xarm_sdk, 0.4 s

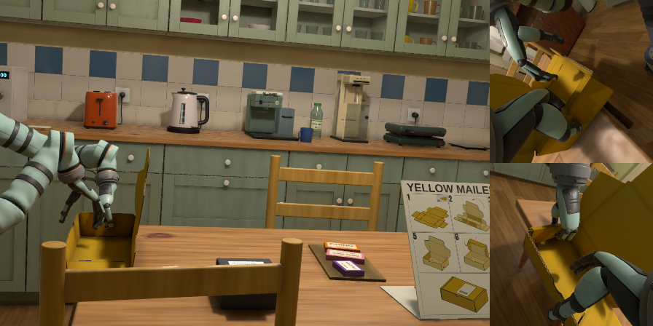R 492 -32 72, -21 -7 -98, 91 35 -22, 71, tips 12 -3 105, 18 81 106, 4 81 105. L 551 87 34, 19 11 -97, -7 99 10, 3, tips 12 -30 103, 14 -46 103, 3 -47 103. Base. Camera 738 -1514 460, 11 98 -14, 99 -10 8
right.set_servo_cartesian([492.5, -32.1, 72.3, -167.4, -0.3, 110.7])
right.set_gripper_position(752)
right.move_thumb(12.5, -3.1, 104.7)
right.move_index(18.1, 80.7, 105.7)
right.move_middle(3.6, 80.9, 105.0)
left.set_servo_cartesian([550.5, 87.4, 33.9, 174.4, 11.6, -177.0])
left.set_gripper_position(35)
left.move_thumb(12.1, -30.4, 103.4)
left.move_index(14.1, -46.0, 102.7)
left.move_middle(2.9, -46.5, 102.8)
base.move(0.0, 0.0, 0.0)

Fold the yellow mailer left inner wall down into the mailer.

right.set_servo_cartesian([481.2, -9.8, 88.1, -176.4, -0.2, 111.1])
right.set_gripper_position(756)
right.move_thumb(12.6, -3.6, 104.5)
right.move_index(18.1, 80.9, 105.7)
right.move_middle(3.7, 80.9, 105.0)
left.set_servo_cartesian([550.9, 87.8, 30.6, 174.2, 11.4, -176.9])
left.set_gripper_position(0)
left.move_thumb(16.7, -57.8, 89.3)
left.move_index(16.5, -32.0, 96.4)
left.move_middle(3.5, -40.7, 100.1)
base.move(-0.1, 0.0, 0.0)
